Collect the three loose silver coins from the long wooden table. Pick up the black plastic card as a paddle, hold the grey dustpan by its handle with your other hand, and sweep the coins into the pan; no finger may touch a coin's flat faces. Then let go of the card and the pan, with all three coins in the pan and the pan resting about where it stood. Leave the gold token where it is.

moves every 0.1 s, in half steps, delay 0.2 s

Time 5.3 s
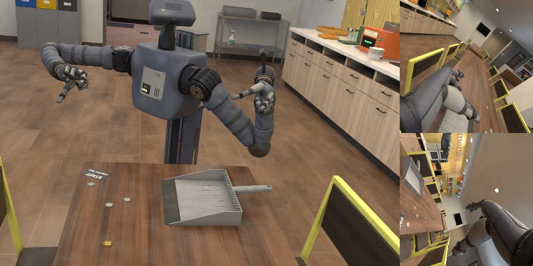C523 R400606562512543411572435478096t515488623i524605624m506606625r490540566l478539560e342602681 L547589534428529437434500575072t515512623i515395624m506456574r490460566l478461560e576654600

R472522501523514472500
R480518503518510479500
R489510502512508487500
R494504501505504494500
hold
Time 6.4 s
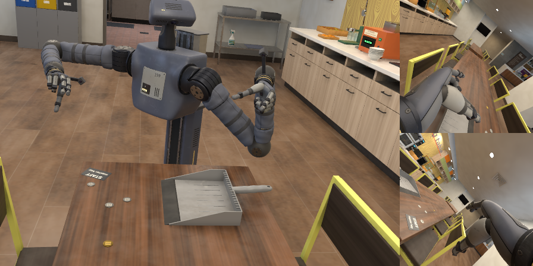C523 R392614563515561422545426451096t515488623i524605624m506606625r490540566l478539560e343600685 L547589534428529437435500576072t515512623i515395624m506456574r490460566l478461560e576654600

L438526456510522507500t500490499i500512489
L428528453510524507500t500491495i500505492
L422526454508526506500t500489488i500504492
L416522459508526503500t501489487i500502496
L409520464507526500500t500490498i500507497m500500499r500500499l501500499
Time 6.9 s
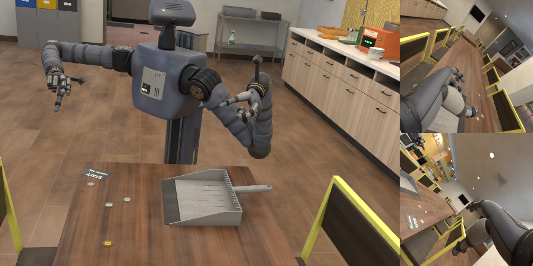C523 R392614563515561422546426451096t515488623i524605624m506606625r490540566l478539560e343600685 L531595524416529454450491586043t515495622i516417616m506456574r490460566l478461560e575654597

L407518470507526500500t499502501i500502496m500501500l501500500
L406514475507526498500t499500496
L406512482504526495500t500496495i500503500m500500499r500500499l500500499
L404512488503524492500t500500496i500499500m500500501r500500501l500500501
L402510494502524491500t500499501i500503499m500499500r501500500l500499500
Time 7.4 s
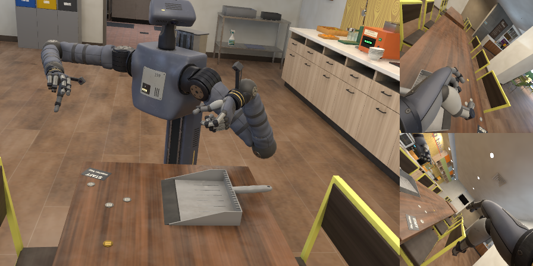C523 R392614563515561422546426451096t515488623i524605624m506606625r490540566l478539560e343600685 L506600516407531479473485595033t515487613i516421610m506457574r490460566l479461559e577648586

L401510498501524488500t500496500i501505497m500500498r500499498l500499498e516430439
L402512504500524487500t500501500i500499500m501500500r500499500l501500500e514418438
L403512510499524484500t500502497i499496501m500500501r500500501l500501501
L405514514498522483500i499495501l500500501
L404516518496522482500l500500501
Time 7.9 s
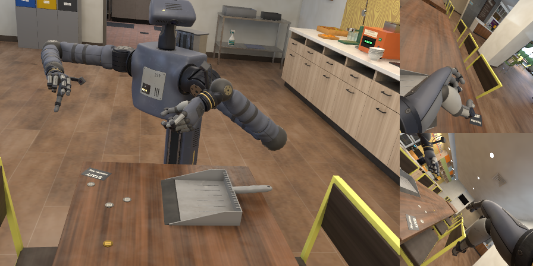C523 R392614563515561422546426451096t515488623i524605624m506606625r490540566l478539560e343600685 L479604517409541501494485599029t515484611i516424609m506456573r490459565l479461558e581631570

L408520523494522478500
L411526526492520474500
L413532530490520473500
L416540532488520469500e410346450
L424552531485518464500
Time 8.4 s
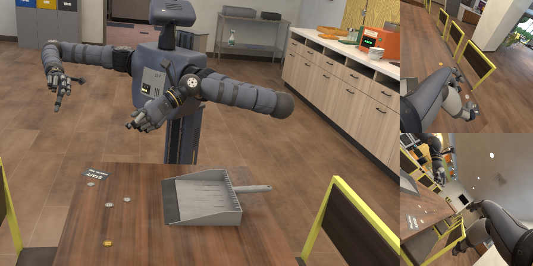C523 R392614563515561422546426451096t515488623i524605624m506606625r490540566l478539560e343600685 L454611523421559516511489599033t515487609i515420610m506456574r490460566l479461560e576594553

L431560528482516461500
L449570522480514457500
L465576514478512456500
L483578502477508458500
L495578496479506464500e410498477
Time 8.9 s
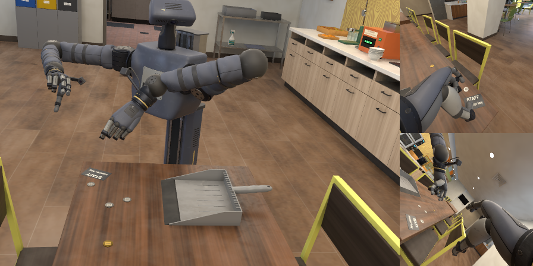C523 R392614563515561422546426451096t515488623i524605624m506606625r490540566l478539560e343600685 L438629529451586514524498597033t515487609i515420610m506456574r490460566l479461560e546560541

L499572494485502476500e441532468
L501566496492500487500
L502558497496500495500
L502552501
L502538501
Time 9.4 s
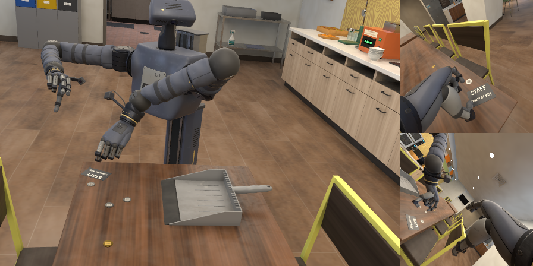C523 R392614563515561422546426451096t515488623i524605624m506606625r490540566l478539560e343600685 L437649528474596503528505596033t515487609i515420610m506456574r490460566l479461560e524561534

L500524500
L500512500
hold
hold
hold
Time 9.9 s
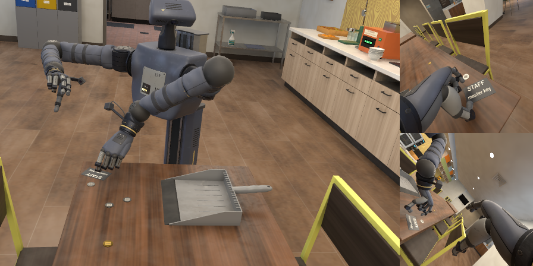C523 R392614563515561422546426451096t515488623i524605624m506606625r490540566l478539560e343600685 L437657528474596502528505596033t515487609i515420610m506456574r490460566l479461560e521566531

L502504501
L502508501
L502512501
L502512501
L502510501
L502510501
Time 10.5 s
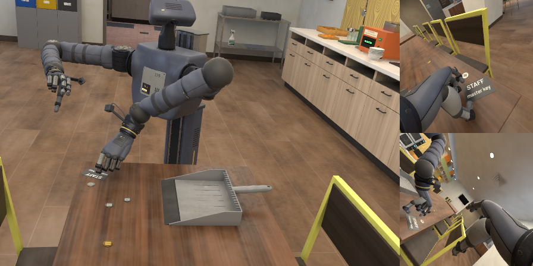C523 R392614563515561422546426451096t515488623i524605624m506606625r490540566l478539560e343600685 L438658529474596502528505596033t515487609i515420610m506456574r490460566l479461560e520567531

L502512501
L500512500
L500510500
L499510502
L500512503
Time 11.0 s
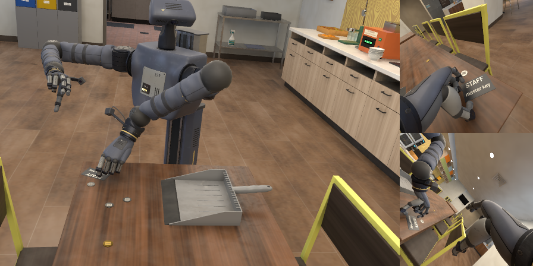C523 R392614563515561422546426451096t515488623i524605624m506606625r490540566l478539560e343600685 L438661529474596502528505596033t515487609i515420610m506456574r490460566l479461560e519570530

L500512500
L501512498
L500500500t500500501
hold
hold
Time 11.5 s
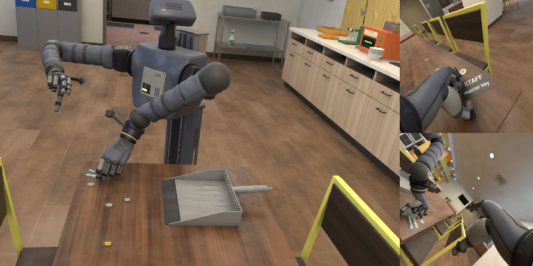C523 R392614563515560422546426451096t515488623i524605624m506606625r490540566l478539560e343600685 L438663529474596503528505596033t516486608i515420610m506456574r490460566l479461560e518571529

hold
L501502498
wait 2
L500502493
L498500486
L496502485500500500500t499501501
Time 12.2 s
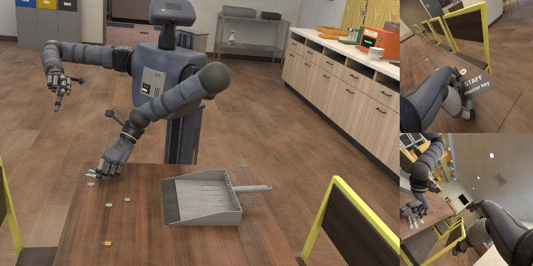C523 R392614563515561422546426451096t515488623i524605624m506606625r490540566l478539560e343600685 L438663529474596503528505596033t516486609i515420610m506456574r490460566l479461560e519571529

L497502488503500500500
L499504492507502498500
L501506496510504497500
L500504497507502498500t498500500
Lt498499500
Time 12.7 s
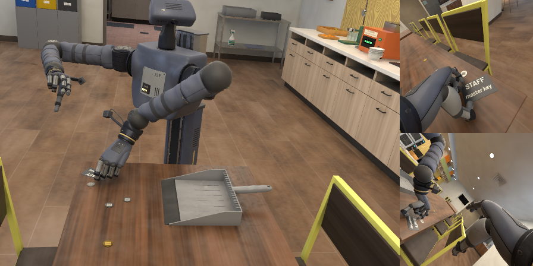C523 R392614563515561422546426451096t515488623i524605624m506606625r490540566l478539560e343600685 L437663526475597506529501596034t516487609i515420610m506456574r490460566l479461560e519570530

hold
hold
Lt501493498i501506498
L501506498t502488498i502511498
Lt502489498i502511498
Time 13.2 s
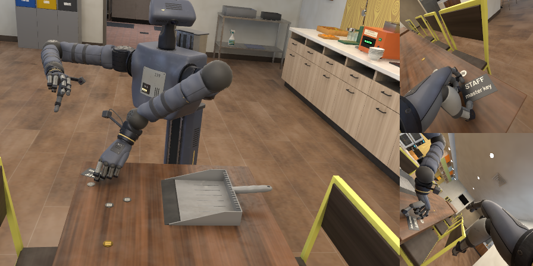C523 R392614563515561422546426451096t515488623i524605624m506606625r490540566l478539560e343600685 L437663526476597509530499595033t515486609i515421610m506456574r490460566l479461560e520570530

L500504500t500499500i500501500
Lt499496500i500503499m500500498r500500498l500500498
L499506502t499494499i500506498m500500497r500500497l501500497
hold
Lm500500497r500500497l501499497
Lm500500497r500500497
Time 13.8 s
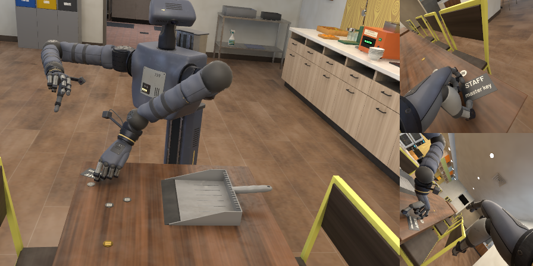C523 R392614563515561422546426451096t515488623i524605624m506606625r490540566l478539560e343600685 L437664526476597508530499595031t516485608i516422609m506456572r490460564l479461558e520570530

Lm500500497l500500498
Lm500500497r500500497l500500498
hold
Lm500500497r500500497l500499498
L500500500
Lm500500497r499499498l500499498
L500494500
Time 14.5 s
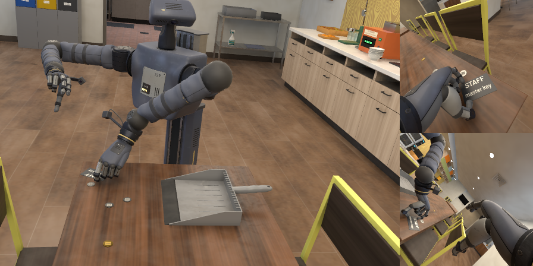C523 R392614563515561422546426451096t515488623i524605624m506606625r490540566l478539560e343600685 L437664526476597508530499595031t516485608i516422609m506456567r491460559l479460554e520570530

L502482501m500499498r500499499
L500470500
L500458500t500493499m500499499r500499499l500499499
L501456496498504499500
L505462486497512498500
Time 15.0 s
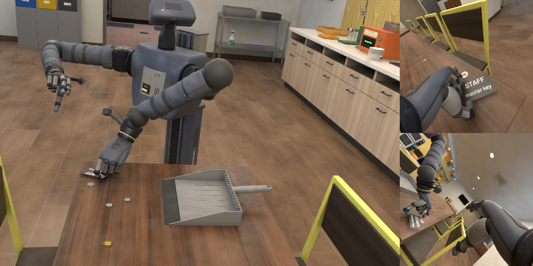C523 R392614563515561422546426451096t515488623i524605624m506606625r490540566l478539560e343600685 L437660526476597509530499595031t515485608i516422609m506455564r490459557l479459552e521567531

L508472476497520498500r500499499
L512484467494526498500
L514492461492532497500
L516496459491532496500
L514496461492532494500
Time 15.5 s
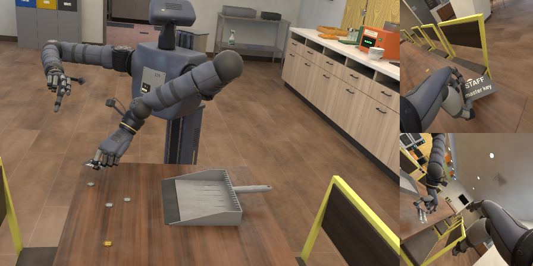C523 R392614563515561422546426451096t515488623i524605624m506606625r490540566l478539560e343600685 L439651522478597509543501590031t515484608i516422609m506455563r490458556l478458551e528562534

L514496461492532494500
L514496461491534496500e506486509
L514498461491534496500e500488507
L515498464494532495500e488480509
L511496468494526495500e479474512
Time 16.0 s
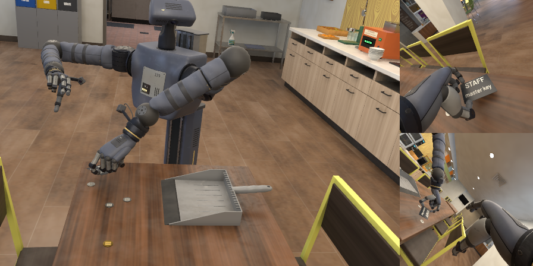C523 R392614563515561422546426451096t515488623i524605624m506606625r490540566l478539560e343600685 L443650510486599507569505572031t515484608i516422609m506455563r490458556l478458551e533559537

L510494470492522497500e493494502
L509496472492522497500e527532488
L511496468492528497500e559576474
L516498462494532495500e562592474
L518496459494534495500e544580481
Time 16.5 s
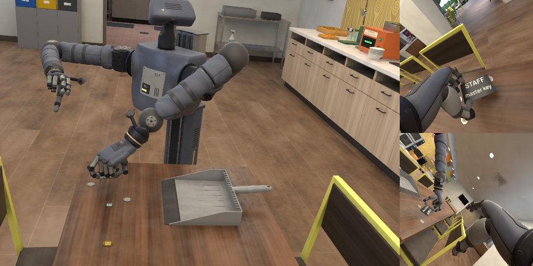C523 R392614563515560422545425451096t515488623i524605624m506606625r490540566l478539560e343600685 L446649501490599503585507553031t515484608i516422609m506455563r490458556l478458551e533558537

L517496460491534496500e522558487
L514496461491534496500e506540489
L513496462491534496500e493526490
L514496461491534496500e484514491
L514496461491534496500e480514490
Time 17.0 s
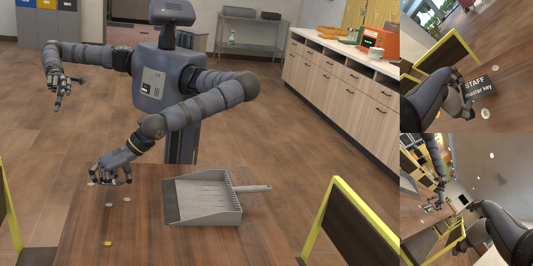C523 R392614563515561422546426451096t515488623i524605624m506606625r490540566l478539560e343600685 L451648490495600499597505524031t515484608i516422609m506455563r490458556l478458551e542577532

L514496461491534496500e478516489
L516498462491534496500e473508490
L514502465491532496500e464498491
L512508471494526495500e460492493
L508516479495518496500e465492494
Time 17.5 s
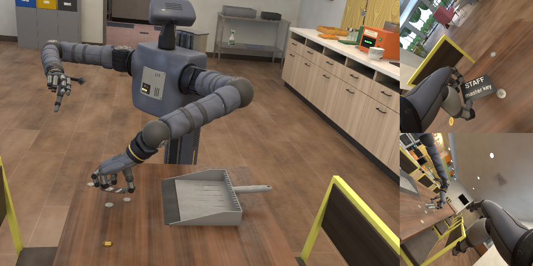C523 R392614563515561422546426451096t515488623i524605624m506606625r490540566l478539560e343600685 L455647479497600492600502492031t515484608i516422609m506455563r490458556l478458551e537580530

L504524488497510498500e472492497
L504524495498504499500e482496497
L501516498e491498498
L500508500e496500499
Le499498502
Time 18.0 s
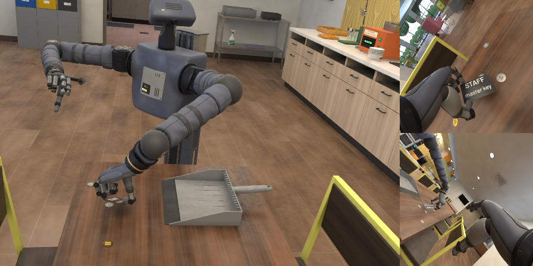C523 R392614563515561422545426451096t515488623i524605624m506606625r490540566l478539560e343600685 L457652474498599489597499477031t515484608i516422609m506455563r490458556l478458551e528579528

hold
hold
L500508500500498500500
L502516501499494502500
L501520506499494502500
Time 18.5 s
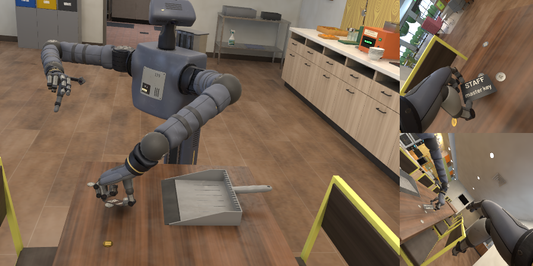C523 R392614563515561422546426451096t515488623i524605624m506606625r490540566l478539560e343600685 L457653474498599488597499477031t515484608i516422609m506455563r490458556l478458551e528578528

L502518511497494500500
L502510517
L505502524500498500500
L509500532
L508500539
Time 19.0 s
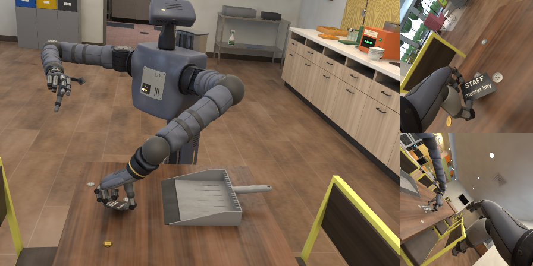C523 R392614563515561422546426451096t515488623i524605624m506606625r490540566l478539560e343600685 L457657476498599487598499482031t515484608i516422609m506455563r490458556l478458551e530579528

L509500542e523478512
L509500544
L508500546
L509500544
L510498537e530500510
